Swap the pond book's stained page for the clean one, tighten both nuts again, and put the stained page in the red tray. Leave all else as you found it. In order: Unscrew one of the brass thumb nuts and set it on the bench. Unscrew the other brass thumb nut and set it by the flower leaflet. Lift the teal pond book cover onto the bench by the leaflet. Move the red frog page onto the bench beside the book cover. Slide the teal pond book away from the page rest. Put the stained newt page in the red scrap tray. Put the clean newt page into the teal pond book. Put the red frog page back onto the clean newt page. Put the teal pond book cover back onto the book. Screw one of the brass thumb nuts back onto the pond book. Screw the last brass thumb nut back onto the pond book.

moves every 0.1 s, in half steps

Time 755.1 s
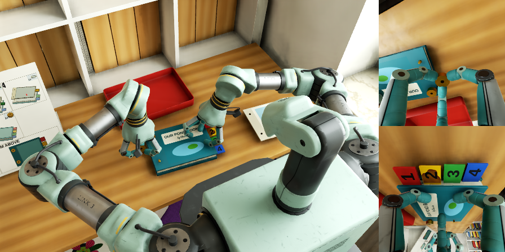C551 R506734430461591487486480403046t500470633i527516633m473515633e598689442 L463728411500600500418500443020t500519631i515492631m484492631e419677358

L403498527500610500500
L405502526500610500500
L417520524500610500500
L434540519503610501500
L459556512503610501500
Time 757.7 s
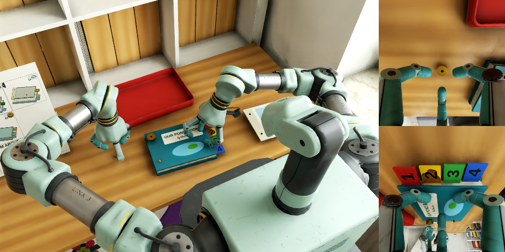C551 R506734430461591487485480403046t500469633i527515633m473515633e598689442 L441734418500600500564500577044t500531632i526485632m474485632e415660354

L532450511500616500500
L550466517500618500500
L561482524500618500500
L568494525500618500500
L568496527500616500500
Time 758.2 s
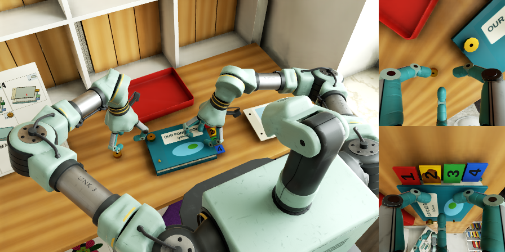C551 R506734430461591487485480403046t500469633i527515633m473515633e598689442 L450728421500600500600500508045t500531632i527485633m474485632e420653360

L568498525500616500500
L565498524500616500500
L560498522500616500500
L550498519500616500500
Ri502500500 L538498515500616500500
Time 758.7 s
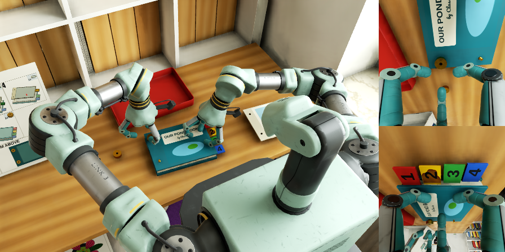C551 R506734430461591487486480403046t500469633i527515633m473515633e598689442 L465727427500600500564500423045t500531632i527485633m474485632e429649370

L528498511500610500500
L517498504500578500500
L508498499500540500500
Ri501500501
hold
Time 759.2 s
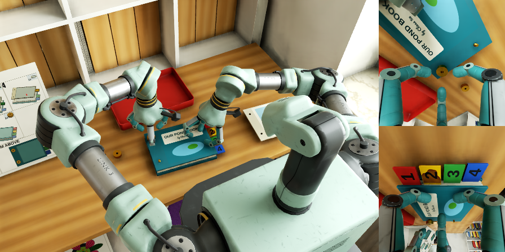C551 R506734430461591487486480403046t500469633i527516632m473515633e598689442 L469728428500600500516500401045t500531632i527485633m474485632e432648372

hold
L500508500500504500500t500496500i496502500m504503500
L500520500500508500500
L499530498500510500500t500497500i496502500
L499530498t500497499i497502499m503501499
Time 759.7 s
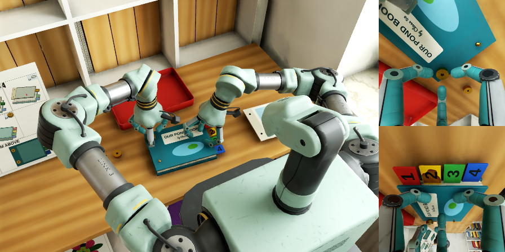C551 R506734430461591487486480403046t500469633i527516632m473515633e598689442 L469731429500600500512500401037t500527632i523487633m477487632e432650373

L499526498t500491496i489506494m510506494
L500522500t500497499i496502498m504502498
L502514499t500494497i490505495m509505495
Ri500500501 Lt500504503i505497504m495497504
Li507496504m494496504
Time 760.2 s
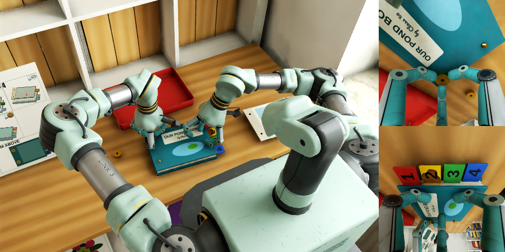C551 R506734430461591487486480403046t500469633i527515632m473515633e598689442 L469735429500600500512500401026t500523631i517490630m482490630e432652373

Lt500505503i508495505m492495505
L499498498t500502501i504498502m496498502
L499498498t500494500i496502500m504502500
Ri501500501 L499498498500498500500t500493500i495503499
Li495503499m505503499
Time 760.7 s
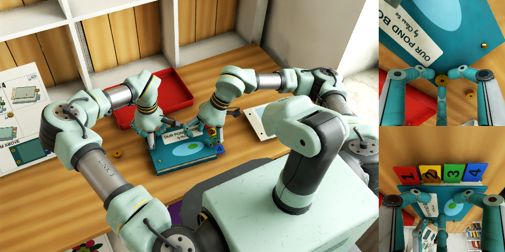C551 R506734430461591487486480403046t500469633i527515633m473515633e598689442 L469735429500600500512500401027t500521633i519489633m481489633e432653373

L499498498500496500500t500499499i497502498m503502498
L500498500500494500500t500492494i488507492m512507492
Lt500484488i479512482m521512482
L502496499500492500500t500479484i474515475m525514476
L502494499502476499500t500482487i477513479m522513480
